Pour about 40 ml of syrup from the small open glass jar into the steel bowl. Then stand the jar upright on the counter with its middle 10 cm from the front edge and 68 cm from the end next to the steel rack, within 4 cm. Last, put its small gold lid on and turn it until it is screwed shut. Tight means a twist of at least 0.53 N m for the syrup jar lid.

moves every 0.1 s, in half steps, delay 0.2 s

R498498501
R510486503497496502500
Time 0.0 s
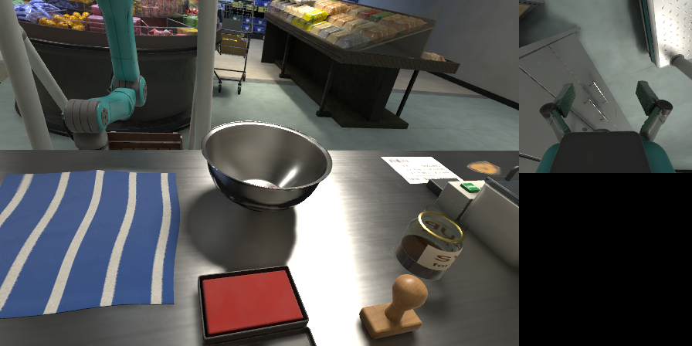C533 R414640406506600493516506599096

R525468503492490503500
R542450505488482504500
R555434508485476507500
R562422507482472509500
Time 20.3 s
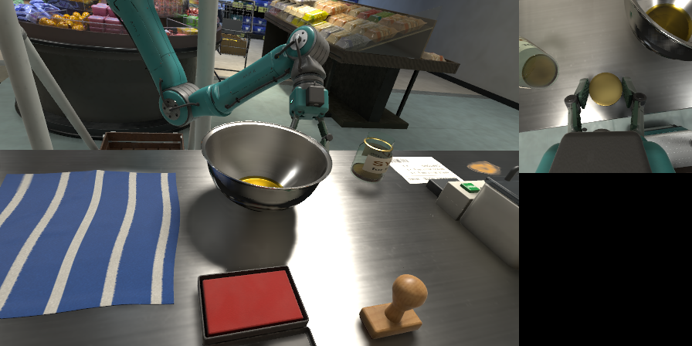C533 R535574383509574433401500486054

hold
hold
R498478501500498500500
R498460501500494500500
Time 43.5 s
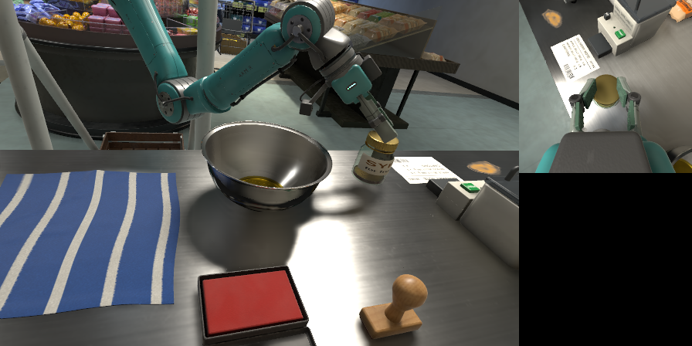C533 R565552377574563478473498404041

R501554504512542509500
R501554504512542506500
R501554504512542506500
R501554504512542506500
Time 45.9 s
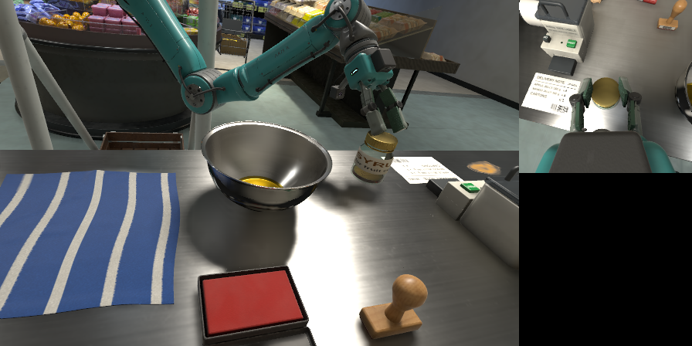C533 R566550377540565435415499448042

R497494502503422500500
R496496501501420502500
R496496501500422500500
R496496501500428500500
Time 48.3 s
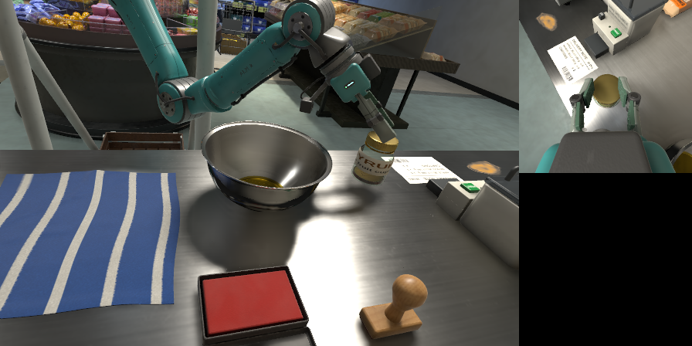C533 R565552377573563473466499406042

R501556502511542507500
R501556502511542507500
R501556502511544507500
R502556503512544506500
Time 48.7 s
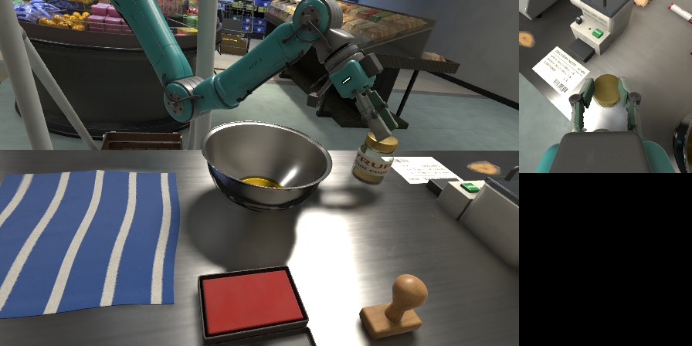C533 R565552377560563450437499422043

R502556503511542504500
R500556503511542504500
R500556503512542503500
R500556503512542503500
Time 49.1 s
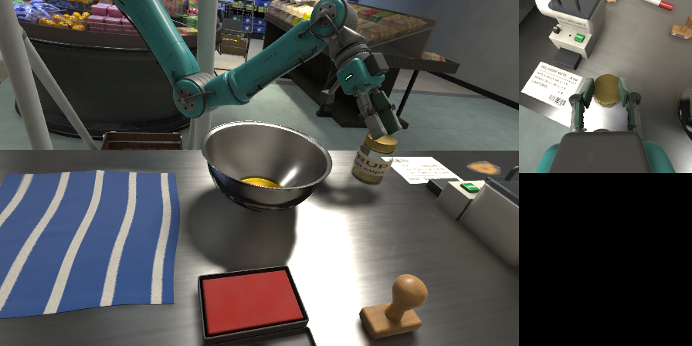C533 R565552377545563437419499442043

R500556503511542501500
R500556503511536501500
R500556503511528501500
R500554503512516499500
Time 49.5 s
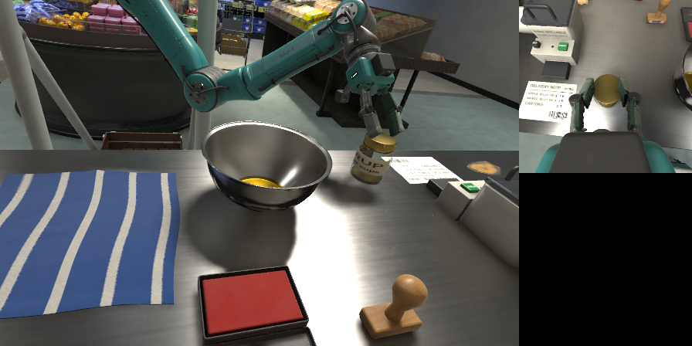C533 R565552377524563426405499468043

R500554503512508499500
hold
hold
R500530503504502499500
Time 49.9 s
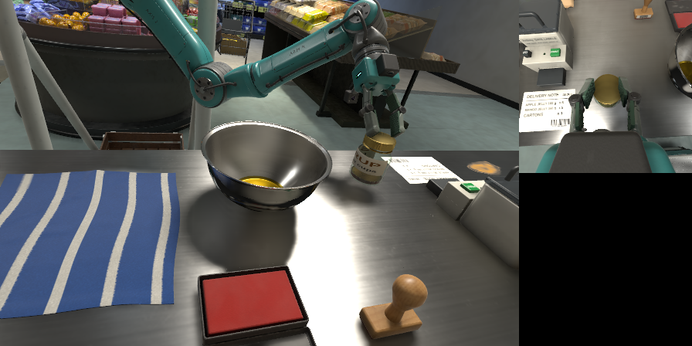C533 R565552377516564424402499479043

R497504502502498499511
R497480505502496499500
R493460511503494498529
R486448521504484499500
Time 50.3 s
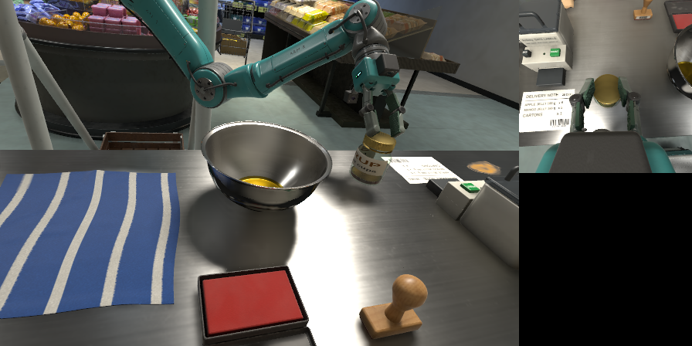C533 R565552377516563424403498478041

R478452530506474501540
R471462538508468501538
R469470542507466502530
R470474539506470501500
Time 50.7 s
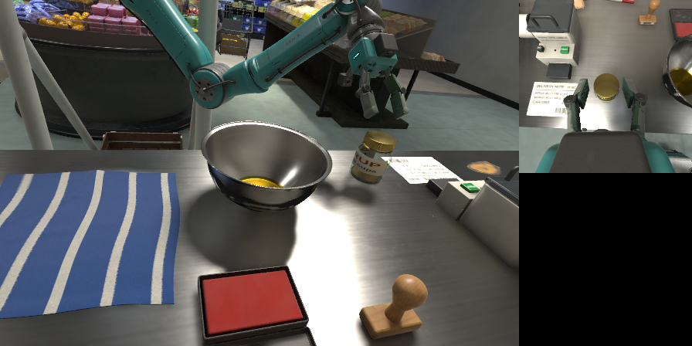C533 R563543381525565428406499466065

R473476534506474501500
R480482526504480502500
R486486518503486500500
R491492512
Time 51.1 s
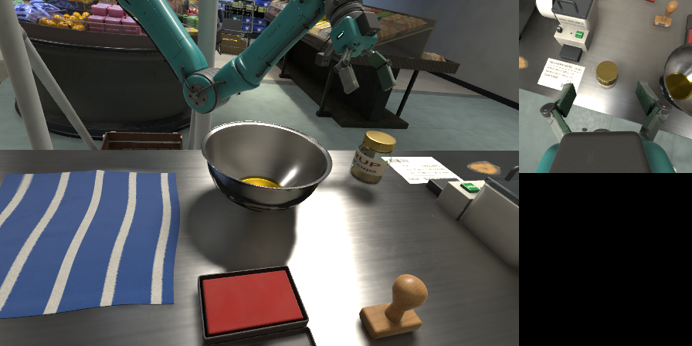C533 R557538389540569439416500445095

R495496504500498500500
hold
hold
hold
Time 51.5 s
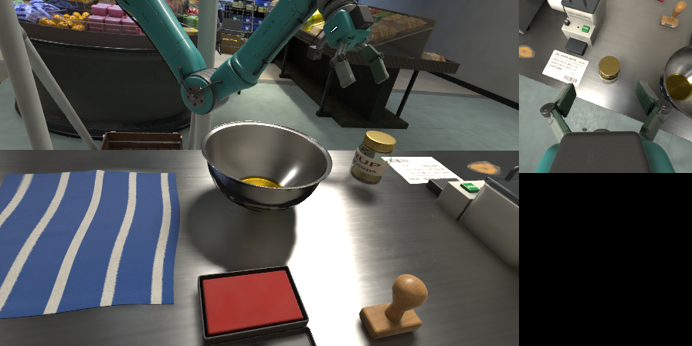C533 R556536391543569443420500440095

hold
hold
hold
hold
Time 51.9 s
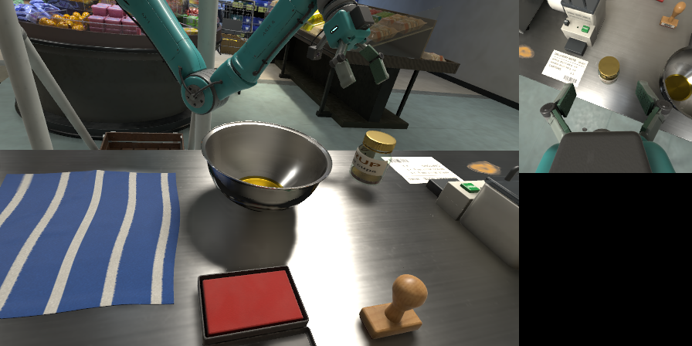C533 R556536391543569443420500440095

hold
hold
hold
hold
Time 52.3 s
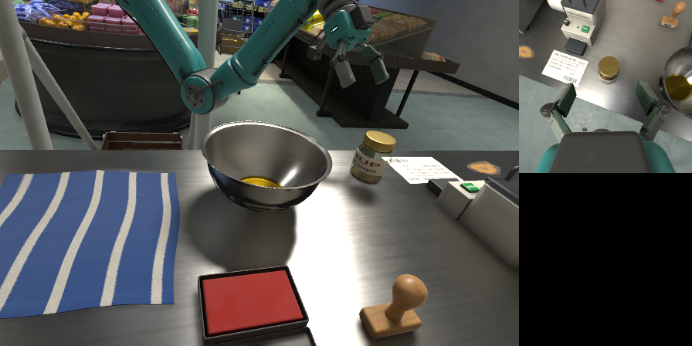C533 R556536391543569443420500440095

hold
hold
hold
hold
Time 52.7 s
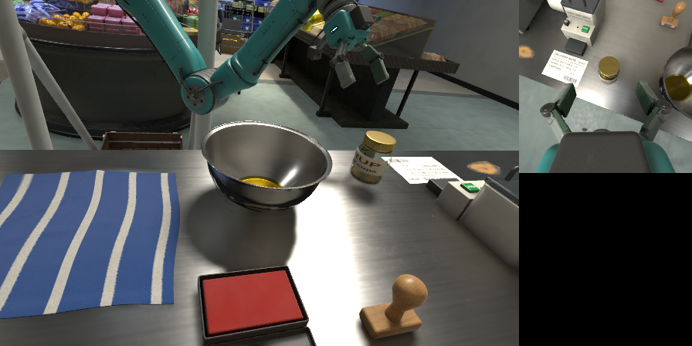C533 R556536391543569443420500440095

done
